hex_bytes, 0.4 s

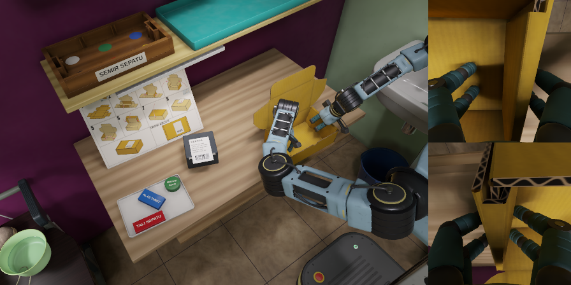R 375 993 879, -21 91 35, -86 0 -50, 19, tips 19 -11 127, 19 24 129, -19 20 129, -19 -11 129. L 198 1008 760, -2 100 -2, -85 -3 -52, 59, tips 18 38 131, 19 -38 131, -19 -37 131, -19 38 131. Base. Camera 1786, -4 78 63, 100 5 0

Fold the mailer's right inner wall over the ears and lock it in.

8027F6801806802807FFF8008418038007D97F78007EA80D8008487EF8017F87FD8008008007168008008008008008008007F18048008008008007FE7FD
